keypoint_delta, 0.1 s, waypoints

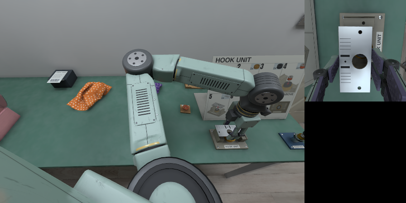R 336 469 236, 13 99 1, 3 0 -100, 53. Base. Head 22 50. Camera 1324, 0 77 64, 100 0 0

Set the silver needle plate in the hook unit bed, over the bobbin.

R512504495502501494501501504 B500499500 E496499
